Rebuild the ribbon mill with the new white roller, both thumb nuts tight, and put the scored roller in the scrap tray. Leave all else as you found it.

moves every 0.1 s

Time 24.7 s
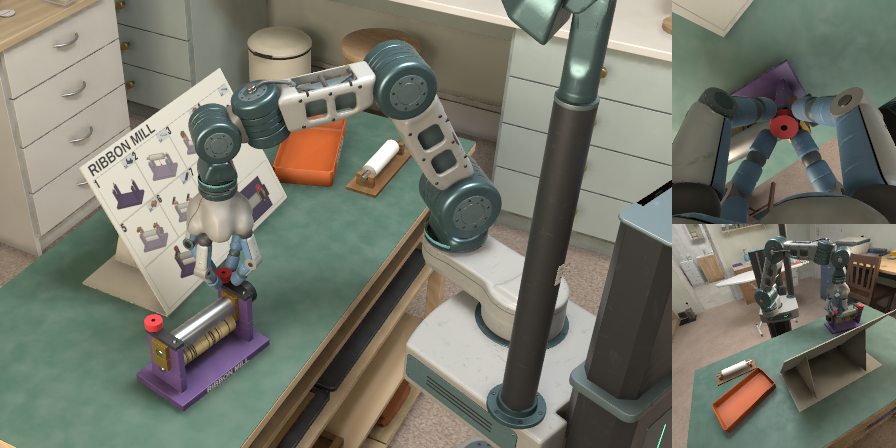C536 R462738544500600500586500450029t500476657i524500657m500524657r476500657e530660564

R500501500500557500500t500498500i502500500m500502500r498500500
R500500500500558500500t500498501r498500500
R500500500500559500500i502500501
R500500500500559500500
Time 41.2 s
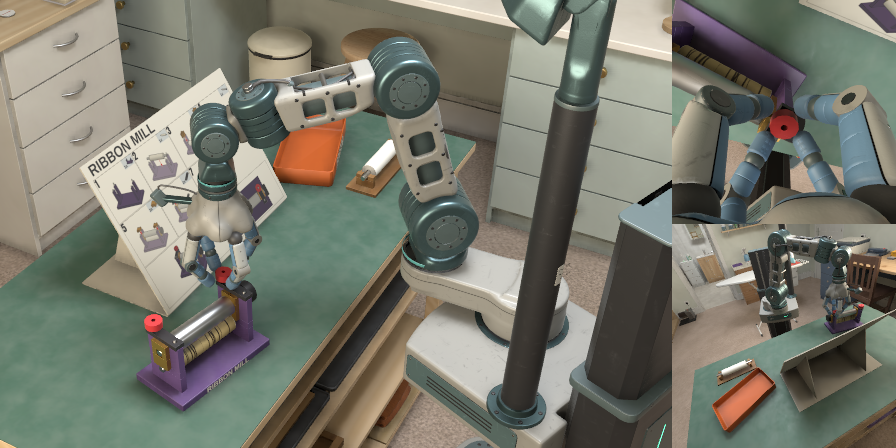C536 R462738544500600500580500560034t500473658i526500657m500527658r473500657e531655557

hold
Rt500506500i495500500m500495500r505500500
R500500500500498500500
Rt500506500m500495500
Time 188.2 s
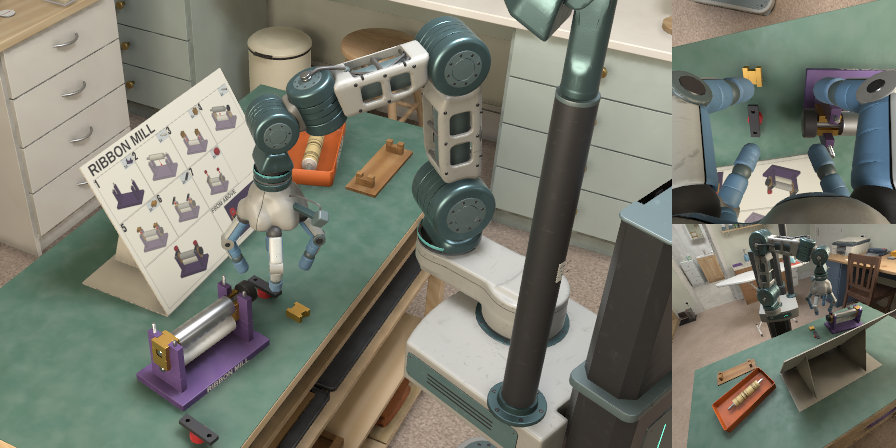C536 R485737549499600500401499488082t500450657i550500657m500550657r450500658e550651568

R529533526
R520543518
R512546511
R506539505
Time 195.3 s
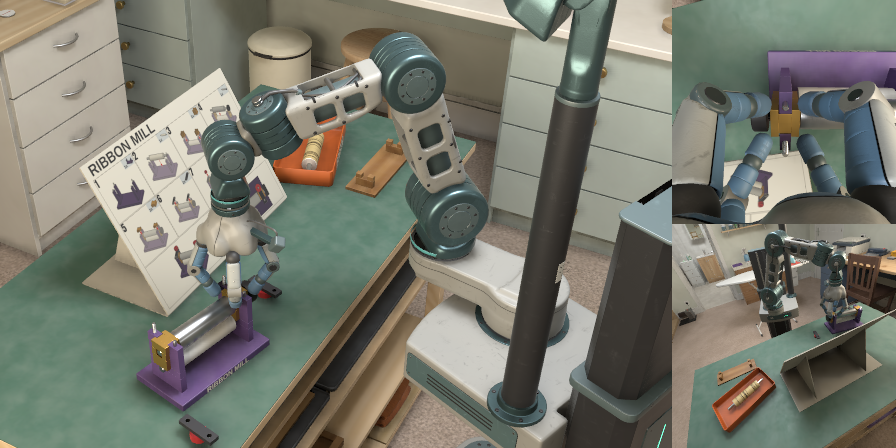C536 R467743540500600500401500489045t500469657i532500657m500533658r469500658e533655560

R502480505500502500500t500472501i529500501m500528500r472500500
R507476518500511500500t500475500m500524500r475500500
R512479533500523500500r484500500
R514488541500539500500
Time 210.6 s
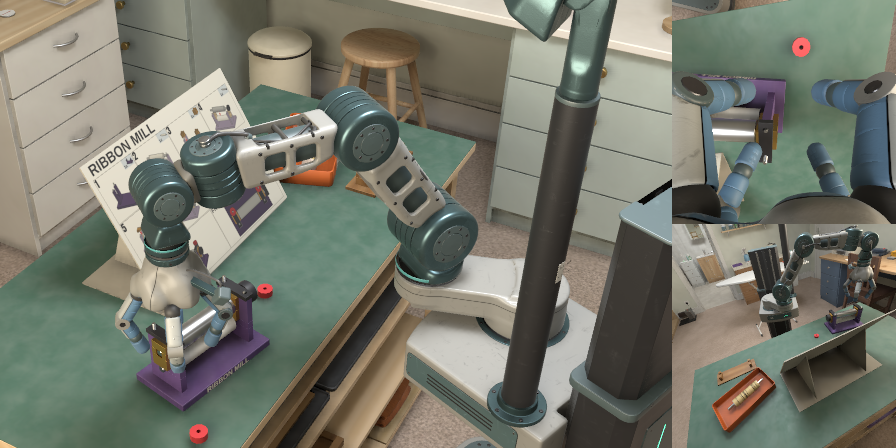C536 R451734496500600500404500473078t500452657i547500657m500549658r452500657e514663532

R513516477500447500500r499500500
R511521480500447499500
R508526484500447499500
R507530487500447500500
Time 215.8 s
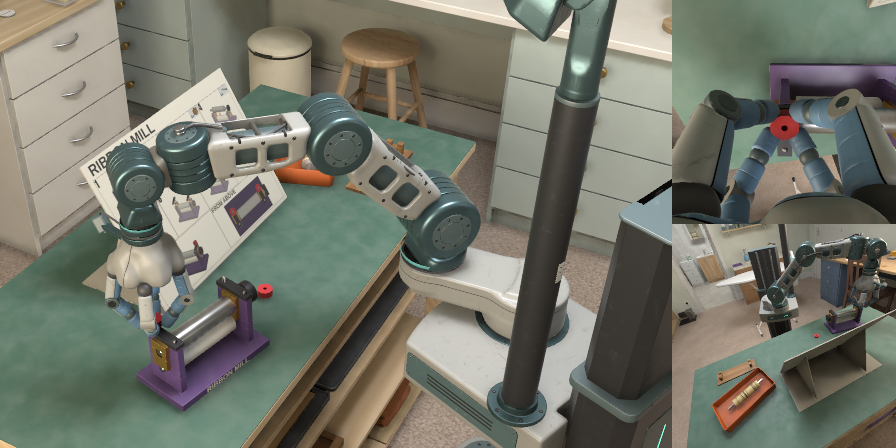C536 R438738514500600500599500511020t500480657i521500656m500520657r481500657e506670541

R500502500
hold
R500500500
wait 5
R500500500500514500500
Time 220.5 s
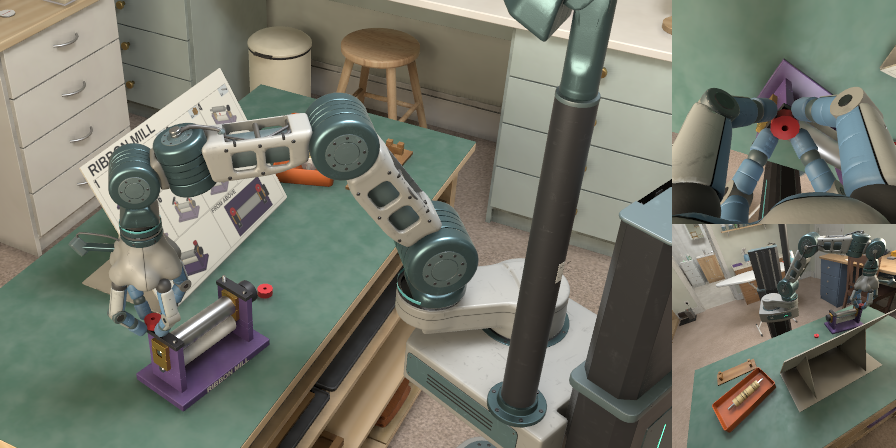C536 R438738514500600500568500573028t500477657i524500657m500524658r478500657e508664528

R500500500500442500500i502500500
R500500501500440500500t500499500i499500500m500502500r498500500
R500500501499440500500t500499500i500500501
R500500500499440500500t500499500
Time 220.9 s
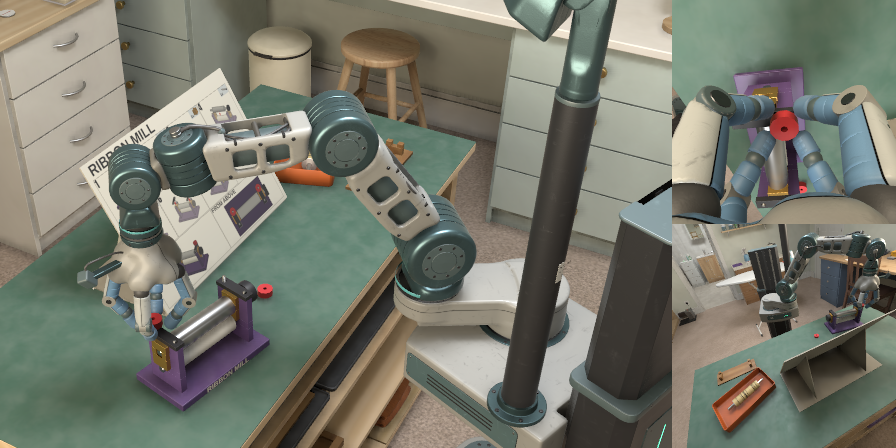C536 R438738514500600500488500599033t500474657i526500657m500527658r474500657e508664531

R501500500500440500500i501500500r499500500
R501500500500440500500i501500500
R500499501500441500500
R499499501500441500500
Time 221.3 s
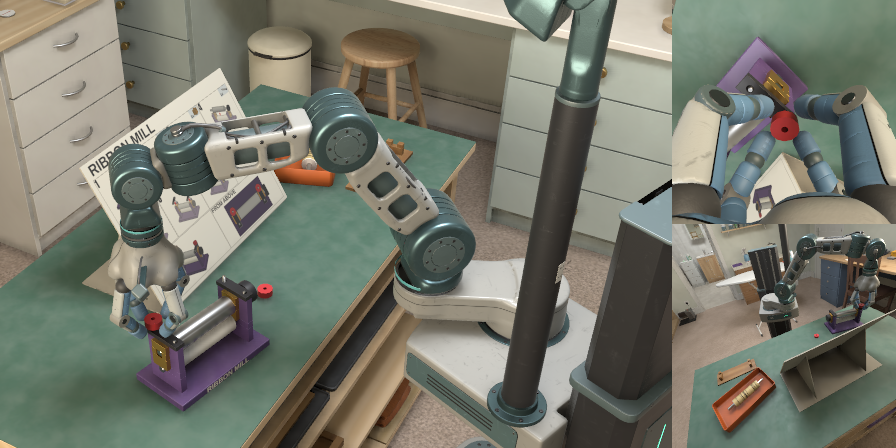C536 R439738514500600500416500554034t500474657i527500657m500527658r474500657e508664534

R500500500500440500500
R501500500500440500500
R500500500500440500500
R500500500500440500500
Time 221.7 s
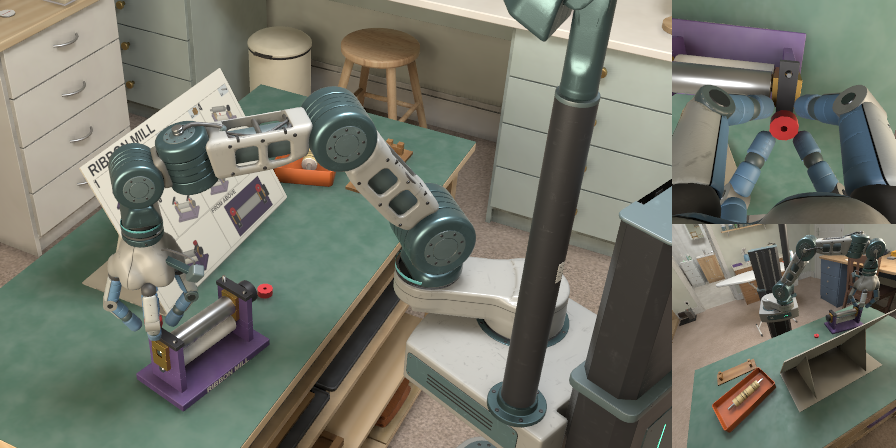C536 R439738514500600500405500469034t500474657i527500657m500527658r473500657e507665536

R500500500500440500500
R500500501500440500500
R500500500500440500500
R501500500500441500500
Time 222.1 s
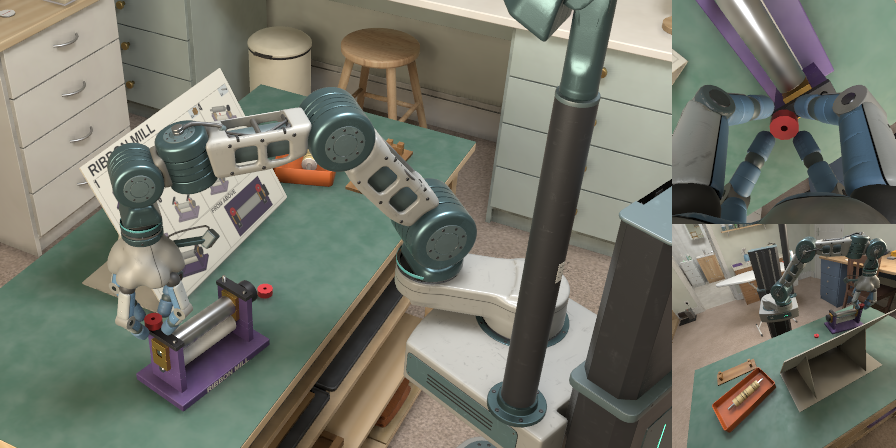C536 R438738514500600500464500407034t500474657i527500657m500527658r473500657e507667538

R500499500501441500500
R500499500501440500500
R500500500500440500500
R501500500500440500500
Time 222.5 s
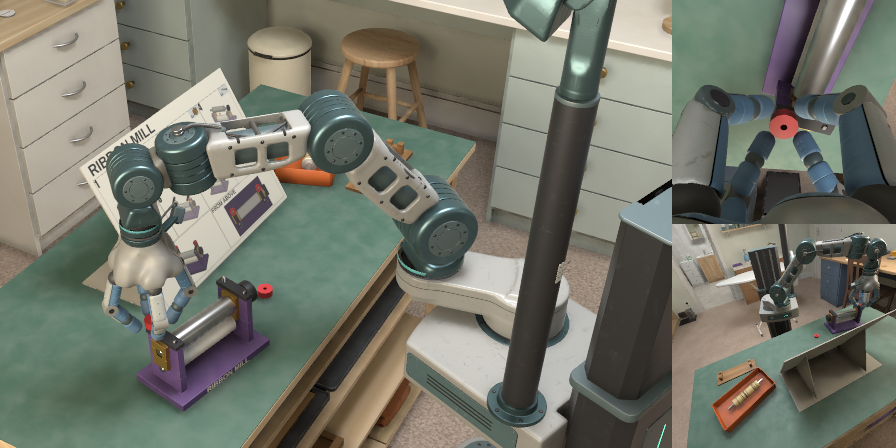C536 R438738514500600500550500413034t500474657i527500657m500527658r473500657e506668539

R500500501500440500500
R500500499500440500500
R500500500500441500500
R500499500500445500500
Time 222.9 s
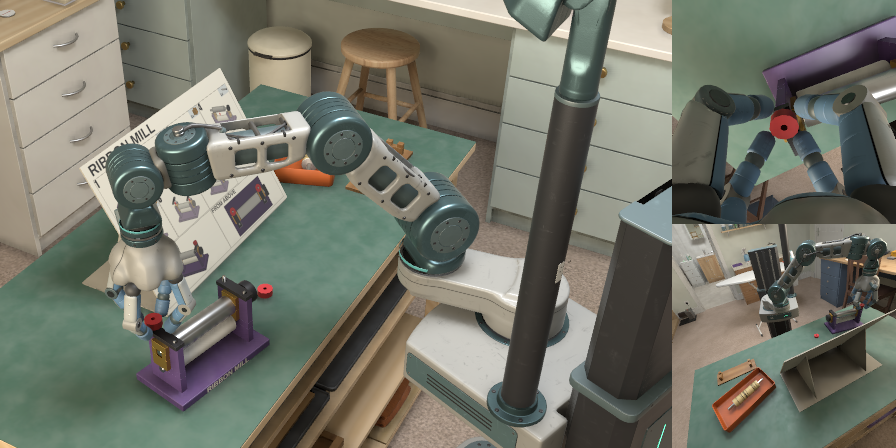C536 R438738514500600500599500483034t500474657i527500657m500527658r473500657e506670540

R500499501500465500500
R500500500500486500500
hold
hold
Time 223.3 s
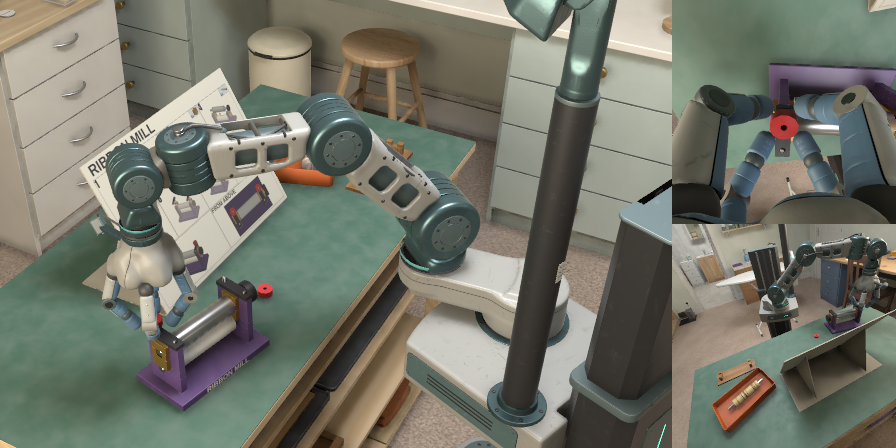C536 R438738514500600500599500515034t500474657i527500657m500527658r473500657e505670540

R500500500500502500500t500504500i495500500m500494500r504500500
hold
R501500500500502500500t500504500i495500500m500494500r504500500
R501500500500504500500t500504500i495500500m500494499r504500500
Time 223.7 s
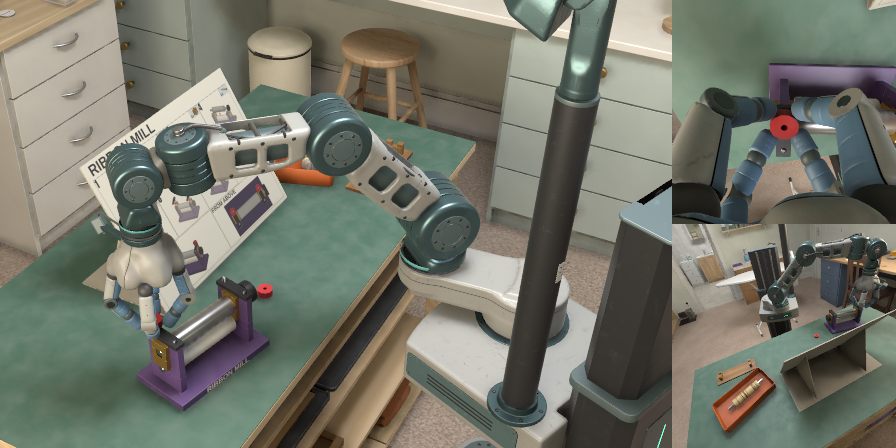C536 R439738514500600500599500513026t500477657i523500658m500522658r477500657e506670540

R500500500500513500500t500499500i500500499m500499499r504500500
R500500500500526500500t500501500i498500499m500497499r501500500
R500500500500542500500t500505498i491500496m500490496r507500497
R500500501500554500500t500510495i484500493m500484492r513500493
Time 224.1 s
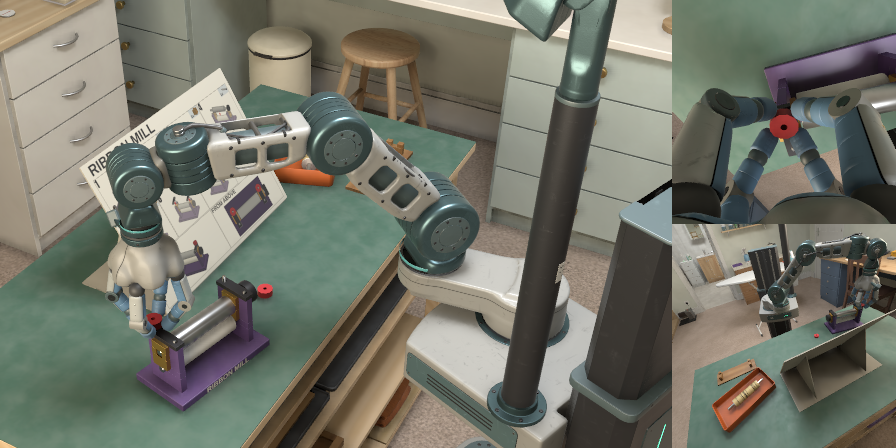C536 R439738514500600500597500476024t500478658i522500657m500521658r478500658e506669540

R500500501500559500500t500513494i480500491m500480490r517500491
R500500500500560500500i482500491r517500491
R500499500500560500500e501499499
R500499500500560500500
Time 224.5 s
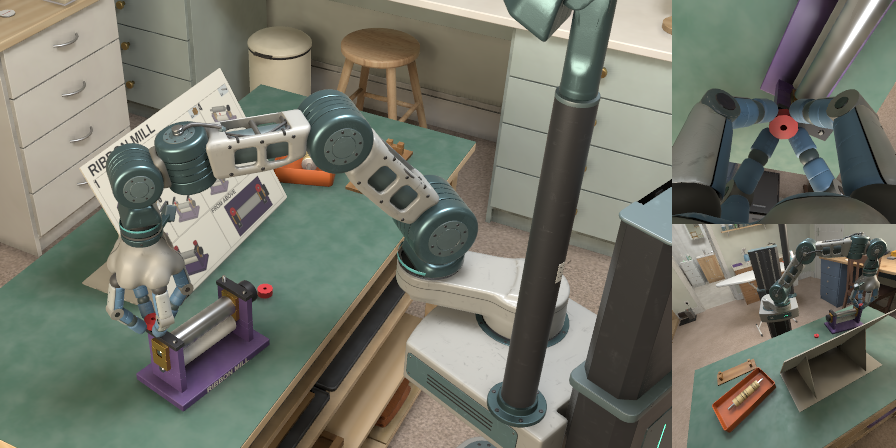C536 R438738514500600500544500410022t500479657i521500657m500520657r479500657e506668539

R500499501500561500500m500482491
R501499501500561500500
R501499500500560500500
R501499500500560500500
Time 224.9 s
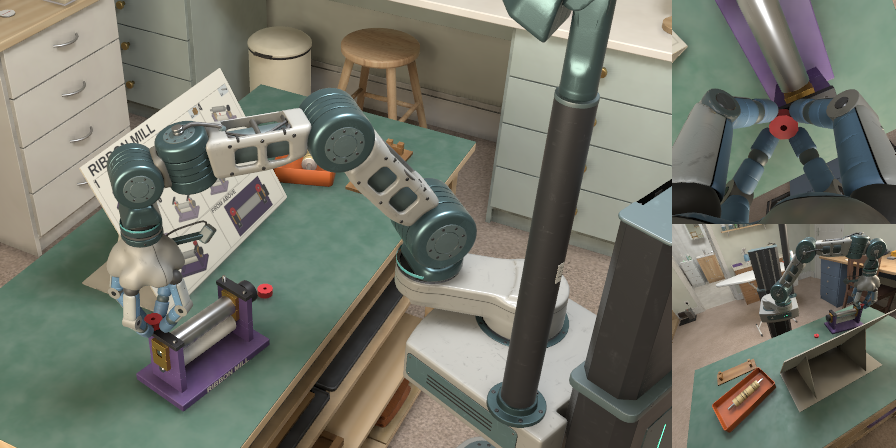C536 R438738514500600500458500409022t500479657i521500657m500520657r479500657e507667538

R501499500500560500500
R501499500500560500500
R501499500500560500500
R501499500500560500500
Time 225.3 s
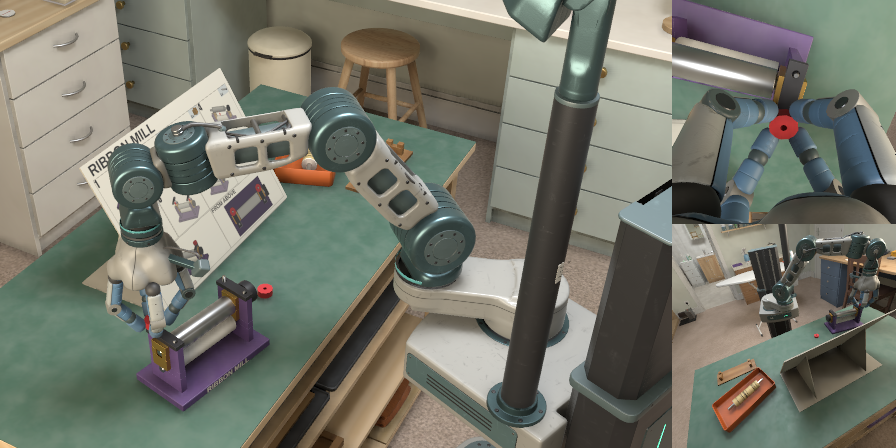C536 R438738514500600500403500476022t500479657i521500657m500520657r479500657e507665536

R501499500500560500500
R501499500500560500500
R501499500500560500500
R501499500500560500500
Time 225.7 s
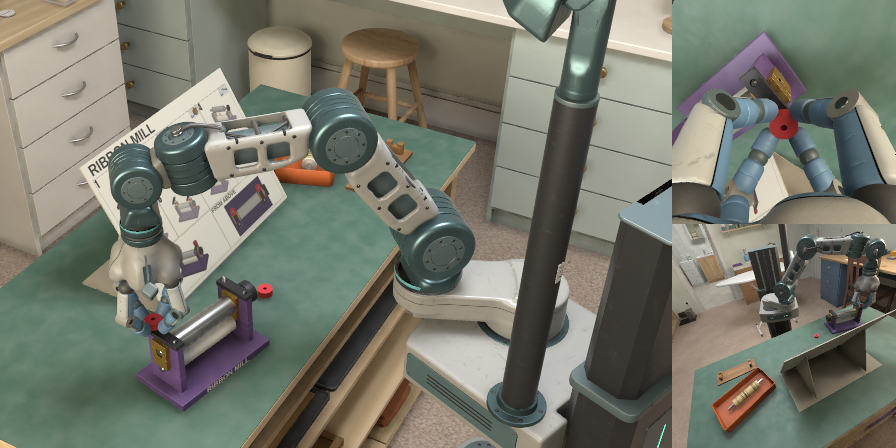C536 R438738514500600500420500560022t500479657i521500657m500520657r479500657e508665533

R501499500500560500500
R501499500500560500500
R501499500500561500500
R500499499500561500500
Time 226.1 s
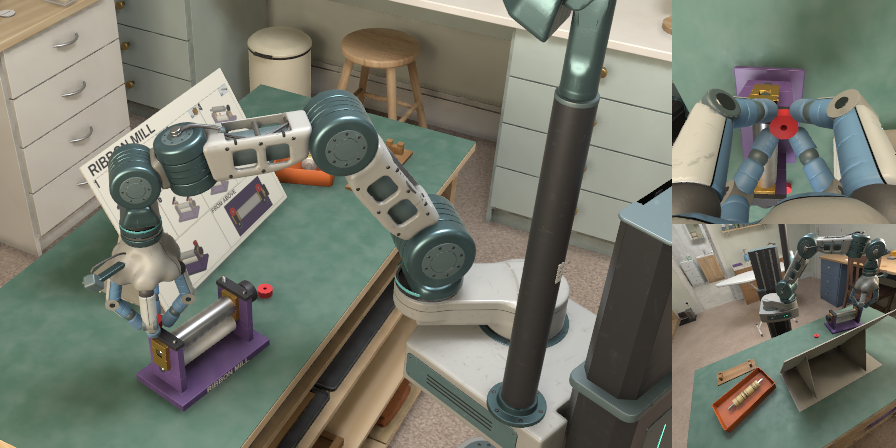C536 R439738514500600500496500600022t500479657i521500657m500520657r480500657e508664531

R500499499500560501500
R500499500500560501500
R500499500500560500500
R500499500500556500500
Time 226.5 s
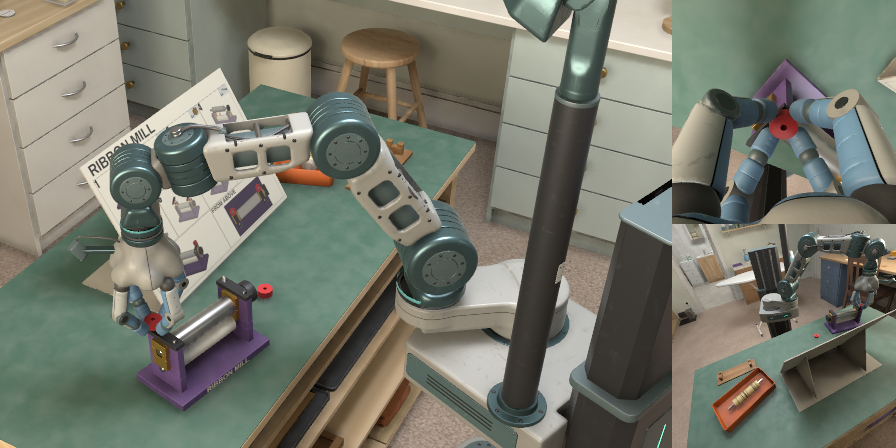C536 R439738514500600500575500566022t500479657i521500657m500520657r479500657e509664528

R500499500500536500500
hold
R500499500500502500500
Rt500508497i488500495m500487494r511500495
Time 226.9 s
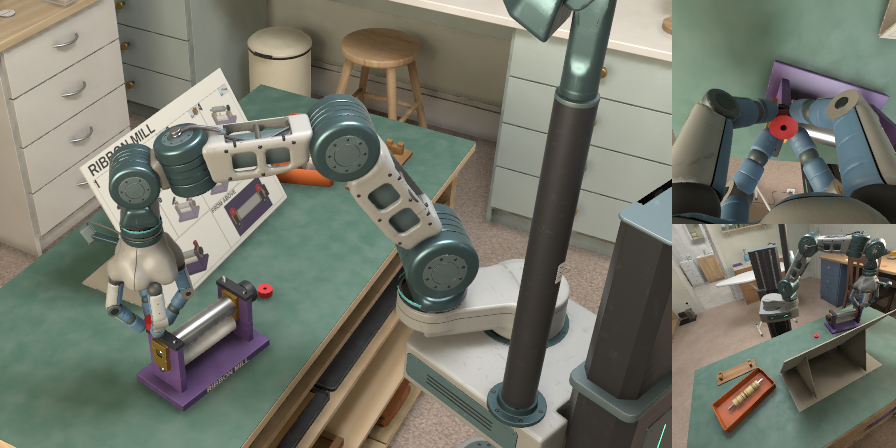C536 R439738514500600500592500539022t500479657i521500657m500520657r479500657e509664527

Rt500506498i491500496m500490496r509500496
R500499500500499500500t500502499i497500499m500497499r503500499
R500500500500496500500t500499500i501500500m500501500r499500500
R500500500500486500500t500497500i503500500m500503500r497500500
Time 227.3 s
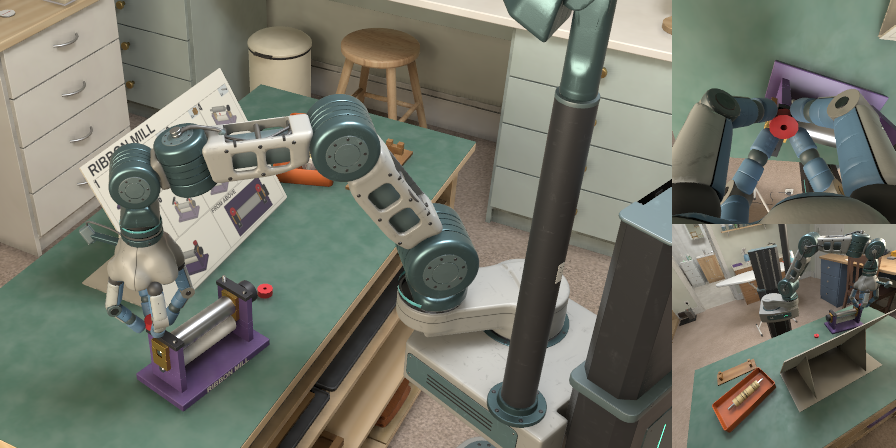C536 R439738514500600500591500541025t500478657i522500658m500521658r478500657e509664527

R500500500500473500500t500496499i504500499m500504499r496500499
R500500500500457500500
R500500500500446500500t500499500i502500500m500503500r498500500
R500500500500441500500t500499500
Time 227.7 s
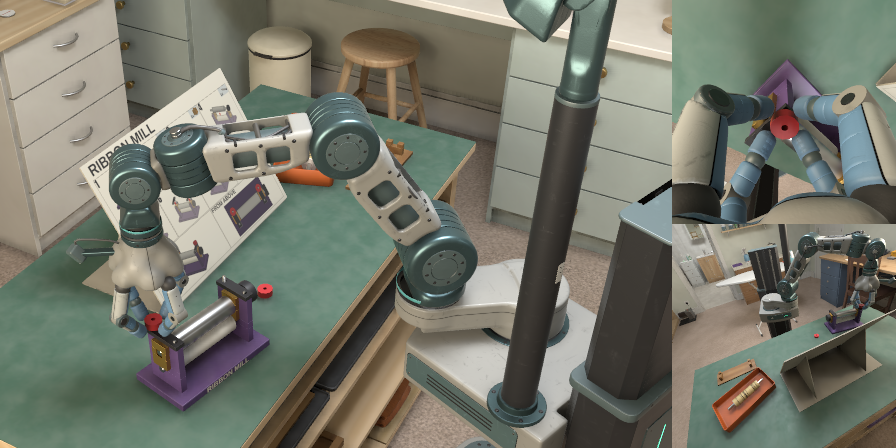C536 R438738514500600500554500584032t500474657i526500657m500525657r475500657e509664529

R500500501500440500500t500499501m500502500r499500501
R500500501499440500500i501500500
R501500501499440500500r499500500
R501500500500440500500
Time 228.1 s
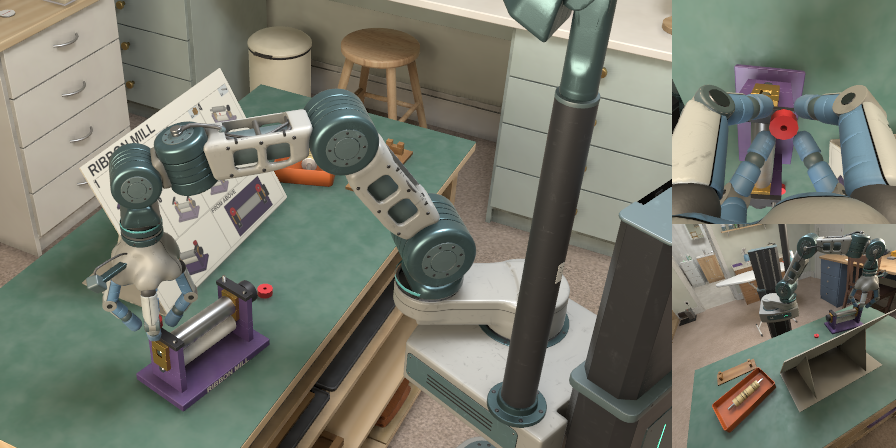C536 R438738514500600500469500595035t500473658i527500657m500527657r474500657e508664532

R500499500500440500500
R500499500500440500500
R500500501500440500500
R500500500500440500500
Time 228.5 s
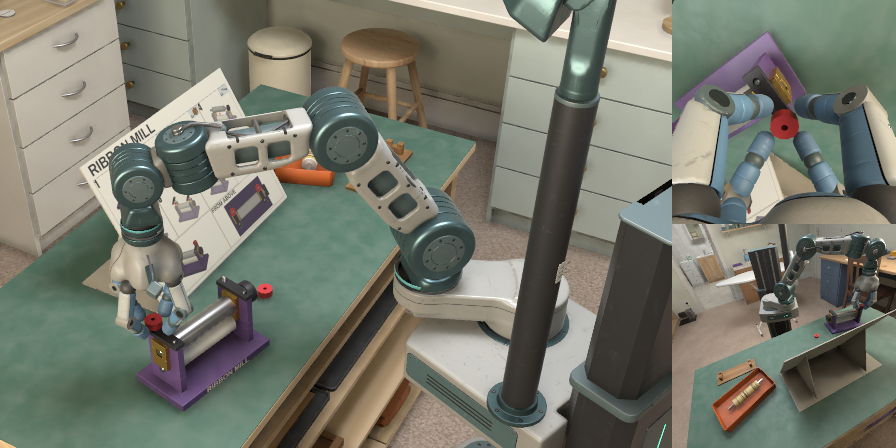C536 R439738514500600500407500536035t500473658i527500657m500527657r473500657e508665534

R500500500500440500500
R500500500500440500500
R500500500500440500500
R500500500500440500500
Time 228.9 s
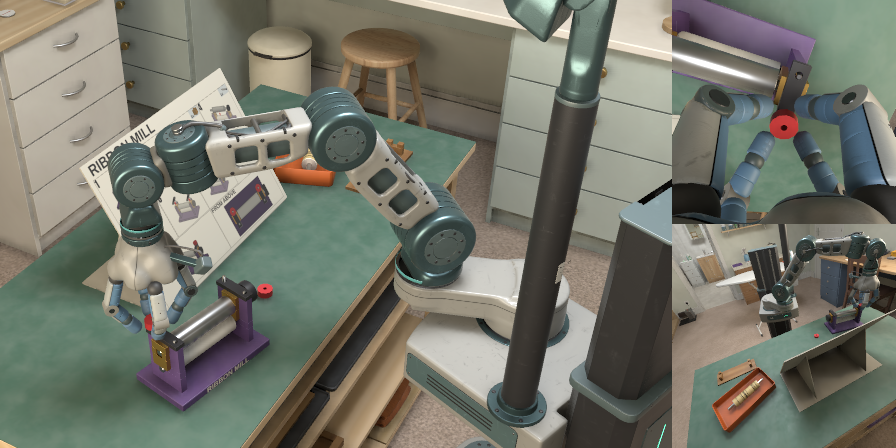C536 R438738514500600500413500450035t500473658i527500657m500527657r473500657e507666537

R500500500501440500500
R501500500501440500500
R501500500500440500500
R500499500500440500500
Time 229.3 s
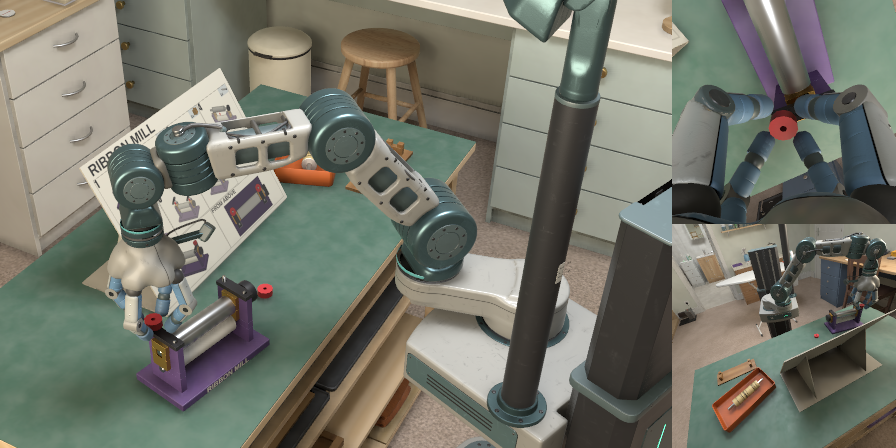C536 R439738514500600500484500401035t500473658i527500657m500527657r473500657e507667538

R500500500500440500500
R500500499500440500500
R500500500500440500500
R500500501500440500500
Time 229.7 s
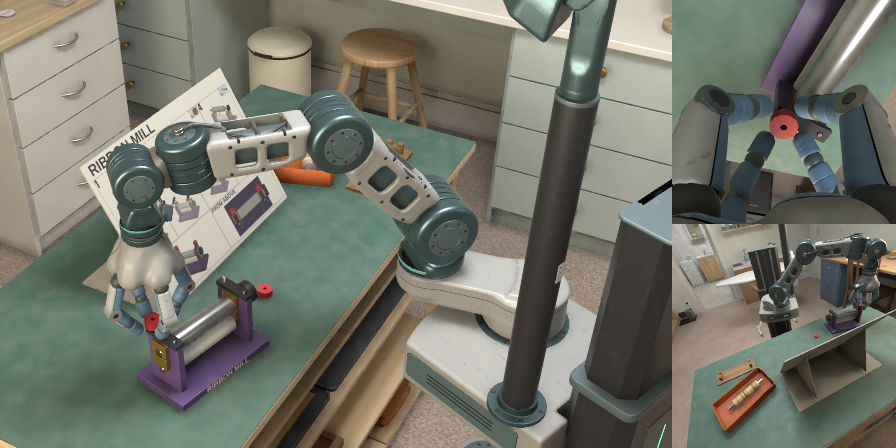C536 R439738514500600500567500425035t500473658i527500657m500527657r473500657e506669539

R500500500500440500500
R500500500500440500500
R500499500500444501500
R501500501500465500500
